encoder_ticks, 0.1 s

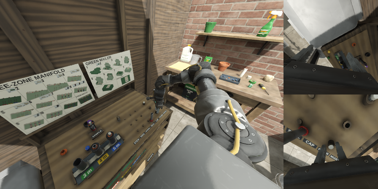R joints 91 65 -121 93 -60 -1 62, 445 -520 52, 0 0 -100, 83 -56 0, 31. L joints 141 46 -131 120 -72 28 -151, 441 352 346, 0 0 -100, 80 -60 0, 110. Torso joints 813. Base. Camera 114 -56 690, 58 -51 -64, -66 -75 0
3084,2784,667,3109,1369,2036,2756,31,3650,2571,552,3418,1231,2362,335,110,813,0,0,2048

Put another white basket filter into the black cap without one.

3084,2784,667,3107,1370,2037,2755,12,3650,2571,552,3418,1231,2362,335,110,813,0,0,2048
